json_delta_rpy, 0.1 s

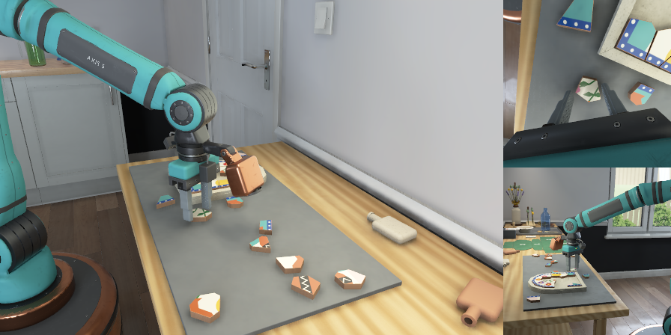R 306 -501 812, 0 0 -100, 98 17 0, 52. Camera -158 -1074 1204, 69 62 -38, 67 -75 0

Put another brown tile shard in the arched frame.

{"arm": {"position": {"x": 0.2, "y": -0.1, "z": -0.8}}}
